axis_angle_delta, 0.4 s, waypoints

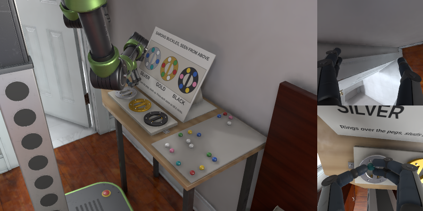R 351 208 48, 0 0 -100, 30 -95 0, 9, tips 0 -13 129, 12 13 131, -12 12 131. L 452 762 259, 41 63 -66, -16 -66 -73, 126, tips 0 75 145, 12 -74 147, -12 -74 147. Base. Camera -102 -991 749, 38 75 -54, 89 -45 -1

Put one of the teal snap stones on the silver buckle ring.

right position: 0.0 0.0 -0.3; rotation: 0.95 -0.26 -0.18 0.2; gripper: 0.5; thumb: 0.0 0.1 -0.1; index: 0.0 -0.1 -0.1; middle: 0.0 -0.1 0.0
left position: 0.0 0.0 0.0; rotation: 0.93 -0.37 -0.02 0.1
base: 0.0 0.0 0.0
